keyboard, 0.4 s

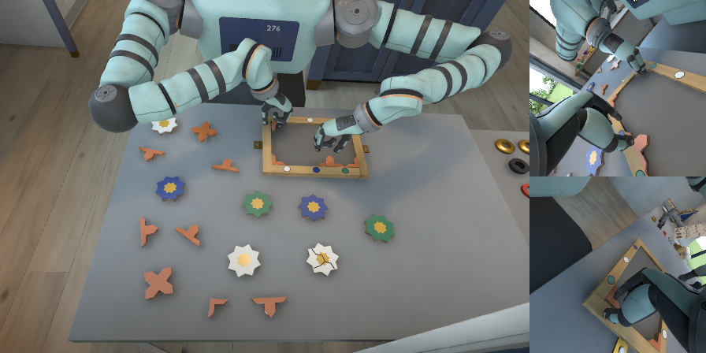R 64 598 577, -19 98 0, 98 19 -1, 11, tips 13 23 104, 13 56 106, 6 36 61. L 190 560 468, 0 100 0, 100 0 -1, 18, tips 12 -17 105, 12 -61 106, 6 -36 62. Base. Camera 1482, 6 83 56, 100 -7 0

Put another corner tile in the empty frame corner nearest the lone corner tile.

R> a4 x2 thumb 0 1 0
